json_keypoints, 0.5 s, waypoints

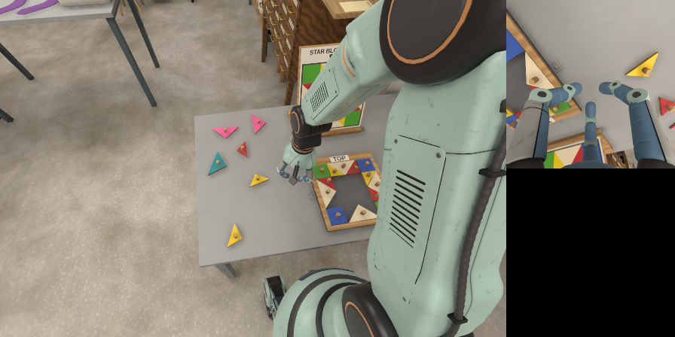R 364 19 85, -1 -1 -100, 83 56 -1, 31, tips 0 -24 146, 20 12 146, -20 12 147. Base. Head -8 60. Camera 38 201 722, 49 -7 -87, -14 -99 0
{"arm": {"points": [365.3, 21.3, 204.9, 343.2, 5.3, 85.3, 385.6, 33.7, 84.5], "thumb": [0.0, -23.6, 146.0], "index": [20.5, 11.6, 146.3], "middle": [-20.2, 11.8, 146.5]}, "base": [0.0, 0.0, 0.000], "head": [-0.141, 1.048]}

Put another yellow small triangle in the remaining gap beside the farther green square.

{"arm": {"points": [400.0, 128.2, 193.1, 386.7, 105.2, 73.3, 412.8, 149.2, 72.9], "thumb": [0.0, -23.7, 146.0], "index": [20.6, 11.5, 146.2], "middle": [-20.3, 12.0, 146.5]}, "base": [0.0, -0.1, 0.000]}
